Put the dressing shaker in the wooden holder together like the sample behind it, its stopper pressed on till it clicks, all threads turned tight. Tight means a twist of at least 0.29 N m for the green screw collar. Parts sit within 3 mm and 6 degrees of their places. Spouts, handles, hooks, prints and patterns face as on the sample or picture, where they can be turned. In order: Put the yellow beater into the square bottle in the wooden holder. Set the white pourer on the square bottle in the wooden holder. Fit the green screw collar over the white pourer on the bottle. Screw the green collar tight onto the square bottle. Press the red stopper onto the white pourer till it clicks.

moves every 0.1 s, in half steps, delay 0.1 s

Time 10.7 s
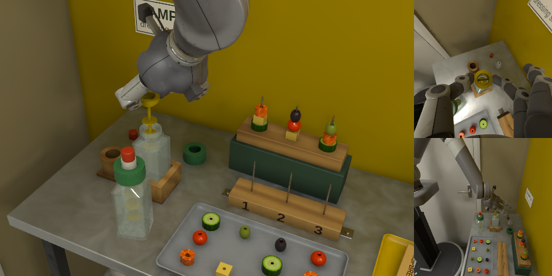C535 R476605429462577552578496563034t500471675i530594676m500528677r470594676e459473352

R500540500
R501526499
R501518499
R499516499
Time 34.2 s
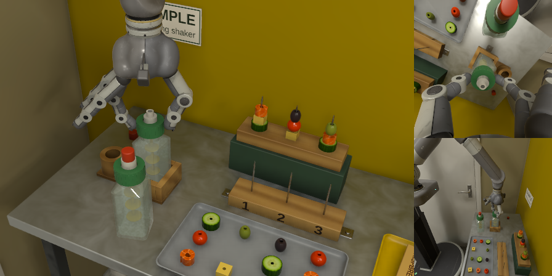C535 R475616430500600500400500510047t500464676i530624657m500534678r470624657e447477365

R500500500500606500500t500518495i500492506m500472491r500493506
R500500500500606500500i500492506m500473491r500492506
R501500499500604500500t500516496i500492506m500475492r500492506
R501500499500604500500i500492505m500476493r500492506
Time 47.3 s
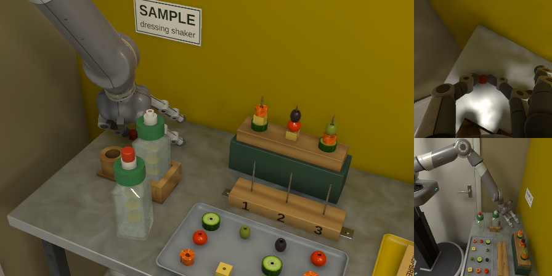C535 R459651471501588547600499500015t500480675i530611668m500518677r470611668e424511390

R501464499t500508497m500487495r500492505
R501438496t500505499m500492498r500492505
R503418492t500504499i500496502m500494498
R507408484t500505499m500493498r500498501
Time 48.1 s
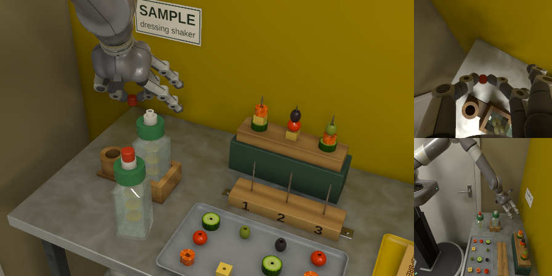C535 R462621464502588547600498500015t500480676i530600674m500519678r470600674e421489380

R529434428t500510497m500484494e505436449
R529438428t500510496i500497501e504440448
R527440428r500498501e507444445
R527444428i500498500e507448445
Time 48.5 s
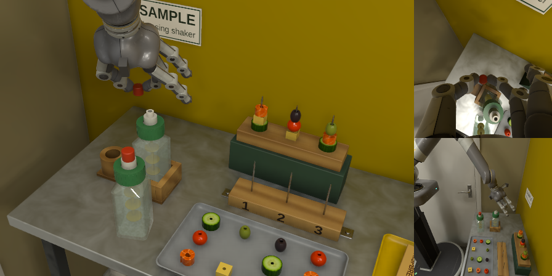C535 R468606448502588547600498500015t500480676i530596676m500518678r470597676e422474368

R527452433
R520476452
R513502470
Rt500508497m500486495r500499500
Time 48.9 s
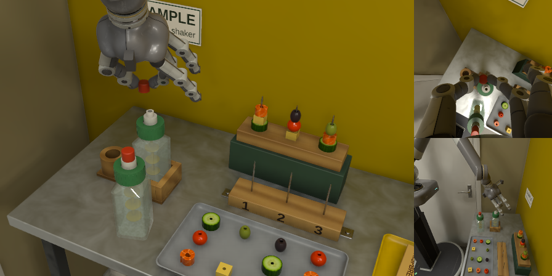C535 R473598436502588547600498500015t500480675i530594676m500518678r470596676e424464357

R503504497t500504499i500500501m500491497
Ri500502500m500493498r500501499
Rt500504499i500503499r500503498
Ri500503498r500504498
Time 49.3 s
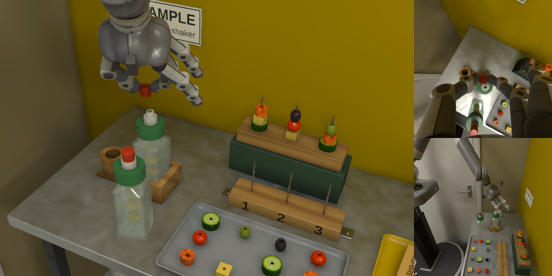C535 R473599435502588547600498500016t500480676i530596676m500519678r470596676e425464357

Ri500503498
hold
hold
R507504484
R511508472
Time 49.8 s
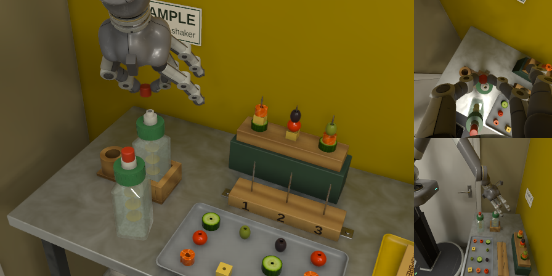C535 R473599435502588547600498500016t500479676i530599674m500519678r470599674e425464357

R511514472
R507522479
R503526489
R501520496
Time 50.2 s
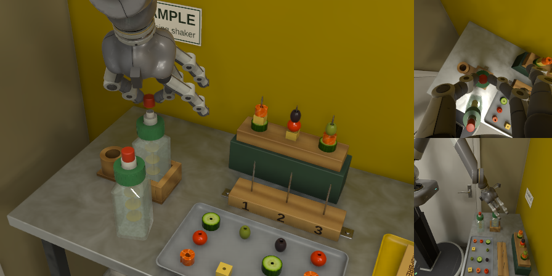C535 R475603429502588547600498500016t500479676i530599674m500519678r470599674e428464357

R501518499
R500516500
hold
R500502500
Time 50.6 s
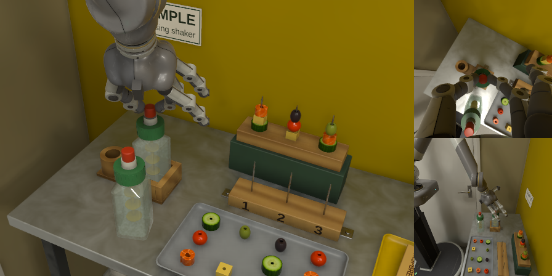C535 R475607429501588547600498500016t500479676i530599674m500519678r470599674e429466359

Rt500505498i500501500m500492497
Rm500493497r500501500
Rt500506498i500502499m500490496r500502499
Rt500512495i500502499m500481492r500503498
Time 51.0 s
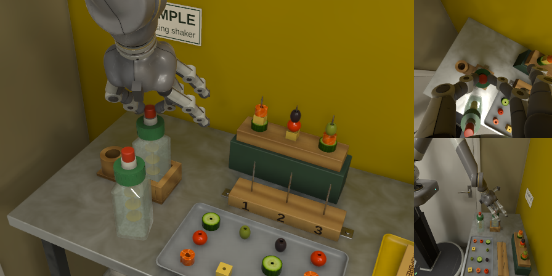C535 R475607429502588547600498500016t500480676i530600674m500519678r470600674e430466359

R500502500t500513495i500499500m500480492r500499500
R500504500i500497502m500480492r500497501
R500504500t500514494i500496502m500478490r500496502
Rt500517493i500496502m500473488r500496502
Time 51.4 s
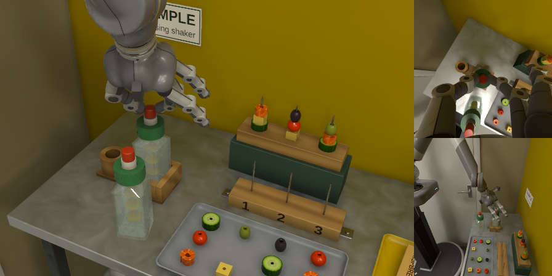C535 R475607429502588547600498500014t500480675i530599674m500518677r470599674e430466359

Rt500520491m500469485
R501504499t500523490i500498501m500465482r500498501
Rt500525488m500462479
Rt500528486m500458476
R500508500i500499500
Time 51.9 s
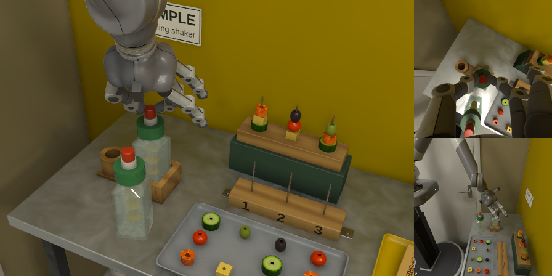C535 R475607429502588547600498500013t500481675i530596676m500518677r470596676e430466359

R500512500
R500516497t500527487
R500520497
R501524499
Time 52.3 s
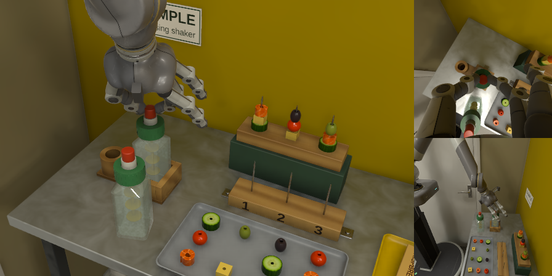C535 R475608429502588548600498500013t500481675i530595676m500518677r470595676e430467359

R501524499
R500524497
hold
hold
R500512497
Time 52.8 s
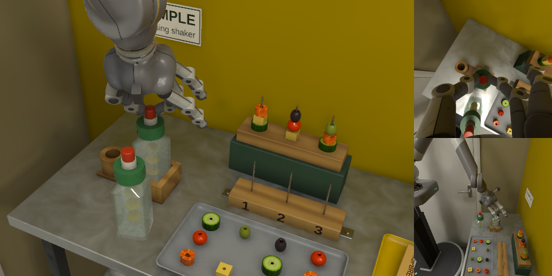C535 R475608429502588548600498500013t500481675i530595676m500518677r470595676e430467360

R500502497
R501498499
R500494497
hold
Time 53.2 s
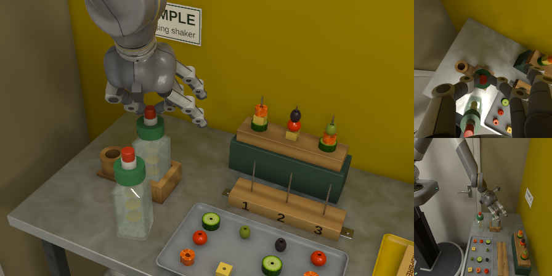C535 R475608429502588547600498500013t500481675i530595676m500517677r470595676e430467359

R500496500t500525488i500499501m500463480r500498501
Rt500528486m500459476r500499501
R500496500
hold
R500498500
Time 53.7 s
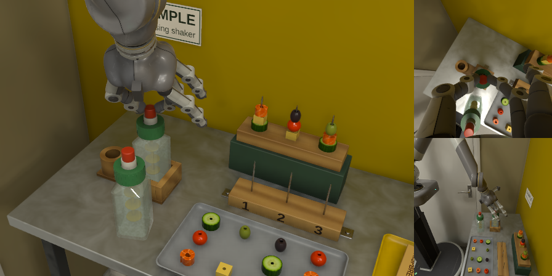C535 R475607429502588547600498500013t500481675i530594677m500517677r470595676e430466359

R500500500t500521491m500468484
Rt500507497m500488496
Rt500499500m500501500
Rt500498500m500502500
Rt500497500m500502500
